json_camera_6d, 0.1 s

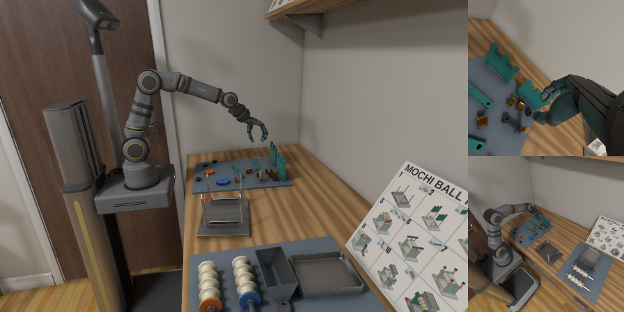R 102 -73 1205, 10 92 37, 99 -13 6, 30, tips 13 18 104, 20 61 105, 5 61 105. Base. Camera 1391, -5 -93 -37
{"arm": {"position": [0.102, -0.073, 1.205], "rotation": [-0.101, -0.356, 0.929, 0.989, -0.134, 0.056], "gripper": 0.030, "thumb": [0.013, 0.018, 0.104], "index": [0.020, 0.061, 0.105], "middle": [0.005, 0.061, 0.105]}, "base": [0.000, 0.000, 0.000]}

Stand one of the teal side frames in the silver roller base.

{"arm": {"position": [0.108, -0.079, 1.203], "rotation": [-0.101, -0.357, 0.928, 0.988, -0.146, 0.052], "gripper": 0.030, "thumb": [0.013, 0.018, 0.104], "index": [0.020, 0.061, 0.105], "middle": [0.005, 0.061, 0.105]}, "base": [0.000, 0.000, 0.000]}
